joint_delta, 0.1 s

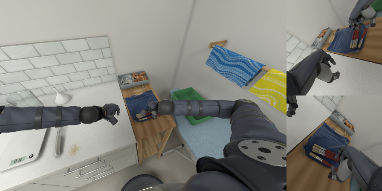R joints 47 58 -73 127 25 -75 75, 458 -210 951, 0 0 -100, 100 -6 0, 14, tips 17 26 106, 17 67 107, 7 43 74, -10 40 66, -21 39 60. L joints 95 29 -122 112 36 -38 75, 499 12 978, 6 -6 -100, -76 65 -9, 15, tips 15 -26 124, 15 -68 125, 6 -43 74, -10 -40 66, -21 -39 59. Torso joints 797. Base. Head -20 46. Camera 126 -28 1510, 66 -24 -72, -34 -94 0

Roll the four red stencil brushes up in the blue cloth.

R497499499499496501502496t500503499i500496499m499500500r500500499l500500500 L500500500500500500500499t500500500i500500500m500500500r500500499l499500499 B500500500
